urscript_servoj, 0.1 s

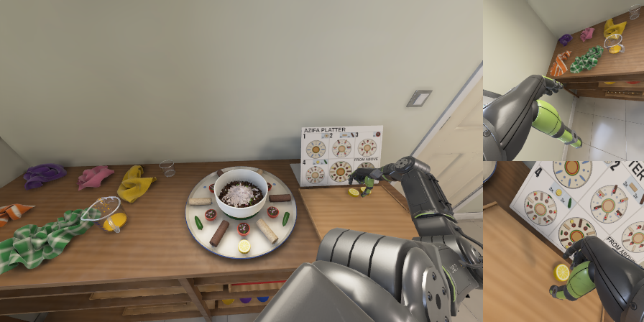R joints -42 51 74 65 75 -68 -35, 139 -777 80, 1 2 -100, 87 -49 -1, 40, tips 15 9 125, 15 84 125, 7 43 74, -10 40 66, -21 39 59. L joints 49 113 -5 108 114 -90 15, 289 438 469, 0 0 -100, -100 0 0, 96, tips 15 12 123, 21 -106 124, 4 -106 125, -13 -107 122, -28 -104 102. Torso joints 461. Base. Head -40 37. Camera 85 -57 614, 61 -51 -60, -64 -77 0
servoj([-0.7263, 0.8848, 1.2943, 1.1357, 1.3106, -1.1913, -0.6172]) # right
rq_move(149) # right
set_thumb([0.015, 0.009, 0.125]) # right
set_index([0.015, 0.084, 0.125]) # right
set_middle([0.007, 0.043, 0.074]) # right
set_ring([-0.010, 0.040, 0.066]) # right
set_little([-0.021, 0.039, 0.059]) # right
servoj([0.8550, 1.9717, -0.0917, 1.8917, 1.9851, -1.5679, 0.2603]) # left
rq_move(0) # left
set_thumb([0.015, 0.012, 0.123]) # left
set_index([0.021, -0.106, 0.124]) # left
set_middle([0.004, -0.106, 0.125]) # left
set_ring([-0.013, -0.107, 0.122]) # left
set_little([-0.028, -0.104, 0.102]) # left
set_torso([0.461])
set_base([0.000, 0.000, 0.0000])
set_head([-0.6975, 0.6489])

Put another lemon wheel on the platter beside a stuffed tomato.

servoj([-0.6787, 0.9507, 1.2487, 1.0087, 1.2538, -1.1098, -0.5659]) # right
rq_move(148) # right
set_index([0.015, 0.085, 0.125]) # right
servoj([0.8558, 1.9719, -0.0924, 1.8920, 1.9849, -1.5681, 0.2600]) # left
set_base([0.000, 0.000, -0.0002])
